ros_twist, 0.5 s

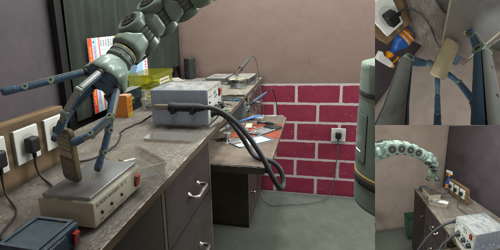R 695 389 167, 27 75 -61, -83 50 25, 42, tips 0 -28 191, 109 -35 186, 18 25 191, -14 19 190, -122 -40 179. Camera 239 988 361, 31 -92 -25, -95 -31 -5

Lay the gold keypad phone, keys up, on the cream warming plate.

twist: {linear: {x: -0.010, y: -0.031, z: -0.012}, angular: {x: -0.05, y: 0.02, z: 0.00}}
gripper: {position: 0.028}
thumb: {thumb_x: 0.000, thumb_y: 0.000, thumb_z: 0.000}
index: {index_x: 0.000, index_y: 0.000, index_z: 0.000}
middle: {middle_x: 0.000, middle_y: 0.000, middle_z: 0.000}
ring: {ring_x: 0.000, ring_y: 0.000, ring_z: 0.000}
little: {little_x: 0.000, little_y: 0.000, little_z: 0.000}
